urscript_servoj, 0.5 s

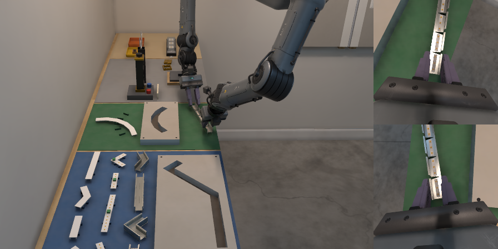R joints 43 62 -127 89 4 17 -158, 193 -303 34, 3 62 -79, 100 -5 0, 26. L joints 29 18 -100 83 -17 -20 -153, 204 -106 35, -3 -61 -79, -100 5 0, 26. Torso joints 727. Base. Camera 771 1261 845, -29 -83 -48, -95 32 2
servoj([0.7528, 1.0849, -2.2082, 1.5514, 0.0756, 0.2887, -2.7496]) # right
rq_move(185) # right
servoj([0.5029, 0.3207, -1.7397, 1.4505, -0.2886, -0.3500, -2.6700]) # left
rq_move(185) # left
set_torso([0.727])
set_base([0.000, 0.000, 0.0000])

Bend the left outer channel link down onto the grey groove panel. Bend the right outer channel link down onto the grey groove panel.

servoj([0.7959, 1.2240, -2.1627, 1.7311, 0.0759, 0.1902, -2.6463]) # right
rq_move(255) # right
servoj([0.5340, 0.3663, -1.6773, 1.5915, -0.3131, -0.4644, -2.5579]) # left
rq_move(255) # left
set_base([0.000, 0.000, -0.0001])
